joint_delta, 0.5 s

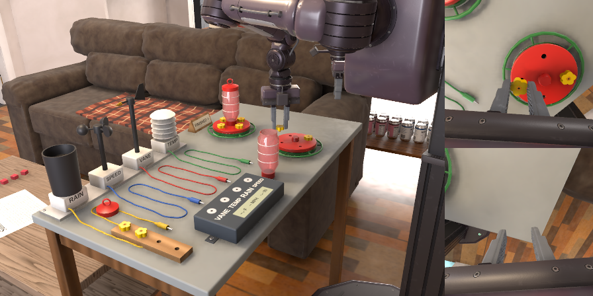R joints 104 75 -115 123 -78 -4 105, 366 -315 122, 0 0 -100, 54 -84 0, 38. L joints 95 6 -111 96 -69 3 135, 402 -30 87, 0 1 -100, -71 -71 0, 25. Torso joints 713. Base. Camera -325 987 577, 63 -66 -41, -73 -68 -4

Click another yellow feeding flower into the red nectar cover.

R500498500501499501502500 L462389496379507504499475 B500500500
